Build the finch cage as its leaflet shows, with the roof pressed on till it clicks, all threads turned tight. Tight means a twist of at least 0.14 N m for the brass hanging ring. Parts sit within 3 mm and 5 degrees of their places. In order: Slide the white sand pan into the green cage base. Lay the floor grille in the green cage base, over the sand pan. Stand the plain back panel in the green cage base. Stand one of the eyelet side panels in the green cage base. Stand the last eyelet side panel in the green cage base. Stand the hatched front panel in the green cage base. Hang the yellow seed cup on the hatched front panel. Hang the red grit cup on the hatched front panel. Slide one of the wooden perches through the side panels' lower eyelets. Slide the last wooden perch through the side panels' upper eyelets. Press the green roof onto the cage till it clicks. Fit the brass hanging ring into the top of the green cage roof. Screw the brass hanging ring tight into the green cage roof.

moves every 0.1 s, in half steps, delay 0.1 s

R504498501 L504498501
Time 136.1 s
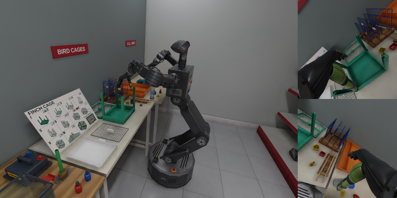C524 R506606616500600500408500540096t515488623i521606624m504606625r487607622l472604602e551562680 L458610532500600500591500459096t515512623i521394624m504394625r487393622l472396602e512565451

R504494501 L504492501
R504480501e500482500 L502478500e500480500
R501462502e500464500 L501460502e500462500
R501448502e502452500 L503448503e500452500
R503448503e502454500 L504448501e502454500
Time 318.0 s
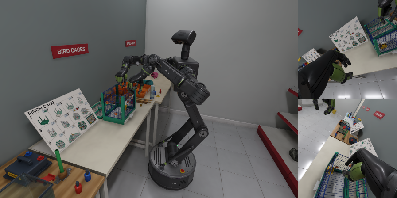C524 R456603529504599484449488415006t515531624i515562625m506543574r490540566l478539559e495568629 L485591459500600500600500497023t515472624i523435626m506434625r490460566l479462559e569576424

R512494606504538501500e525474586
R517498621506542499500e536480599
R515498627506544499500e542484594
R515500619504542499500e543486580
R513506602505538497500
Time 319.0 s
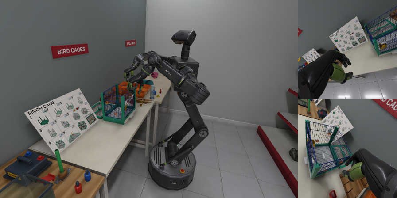C524 R460611577497600492407494463006t515531624i515562625m506543574r490540566l478539559e512566663 L485591459500600500600500497023t515472624i523435626m506434625r490460566l479462559e569576424

R507588549503534497500e507534512
R508606555505540497500
R509616560505544497500
R509620560505546497500
R509618560505546497500e504556499
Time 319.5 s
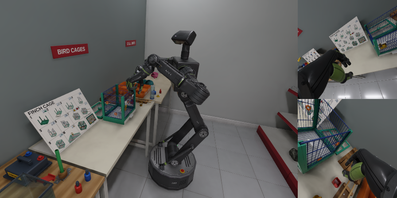C524 R461640591498600496400498499006t515531624i515562625m506543574r490540566l478539559e514579666 L485591459500600500600500497023t515472624i523435626m506434625r490460566l479462559e569576424

R509614558505542497500
R507594549505536497500
R506570536502526499500
R503540521502516500500
R504514511
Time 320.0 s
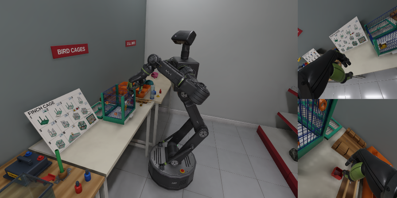C524 R462662602499600499404500528006t515531624i515562625m506543574r490540566l478539559e515591664 L485591459500600500600500497023t515472624i523435626m506434625r490460566l479462559e569576424

hold
hold
hold
hold
R499518494499498498500
R496538489497498495500e490512483
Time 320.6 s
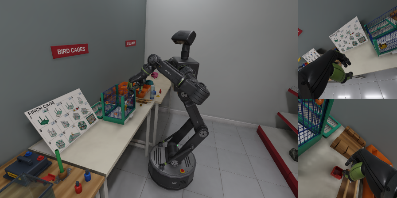C524 R462664602500600499404500528006t515531624i515562625m506543574r490540566l478539559e515592664 L485590459500600500600500497023t515472624i523435626m506434625r490460566l479462559e569576424

R498544491
R500534498
R504522501
R502506500500500500500
hold
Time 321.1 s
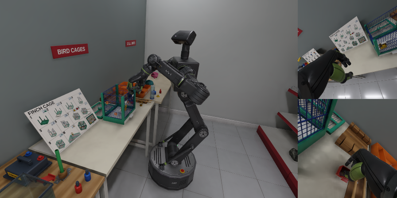C524 R462672601502600499404502527006t515531624i515562625m506543574r490540566l478539559e514595661 L485591459500600500600500497023t515472624i523435626m506434625r490460566l479462559e569576424

hold
Rt500504500i500495500
hold
Rt500504500i501495500
Rt500504500i501494500
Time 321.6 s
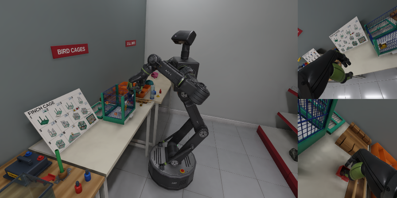C524 R462672601502600499404502527000t515535624i516558626m506543574r490540566l478539559e514595661 L485591459500600500600500497023t515472624i523435626m506434625r490460566l479462559e569576424

Rt500504500
Rt500504500i501494499
Rt500504500
Rt500502499i500496499
Rt501507497i501492497m500500498r500501498l501500499
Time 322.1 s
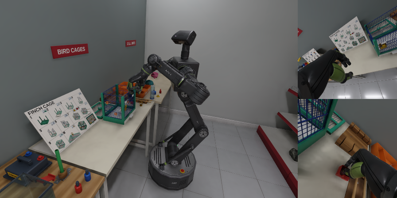C524 R462672601502600499404502527000t515538625i517553626m506543574r490540566l478539559e514595661 L485591459500600500600500497023t515472624i523435626m506434625r490460566l479462559e569576424

Rt501509496i502489496m500500497r500500497l501500497
Rm500500497r500500497
R501496502500498500500t501510497m500500497r500500497
R500484500500496500500m500500497r500500497l500500498
R499474498500492500500m500500497r500500497l501501498
